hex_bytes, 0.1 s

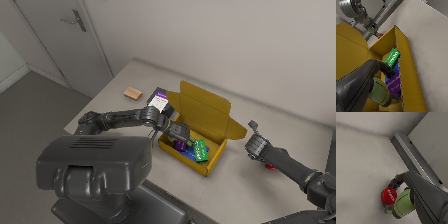R 345 857 353, 1 100 0, 100 -1 5, 43, tips 15 17 124, 24 75 125, 6 75 125, -10 40 63, -21 39 57. L -14 841 453, 6 99 16, -96 2 26, 48, tips 15 -14 124, 24 -77 125, 7 -77 125, -10 -42 56, -22 -42 51. Base. Camera 874, -7 80 60, 100 9 0

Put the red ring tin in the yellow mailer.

8027FD7FD800800800B707FA80E7FA8008008008008008008008008008038077F17FC8007E680080080066F8008008008007F38008007EF80080180681A7FE807814800800800
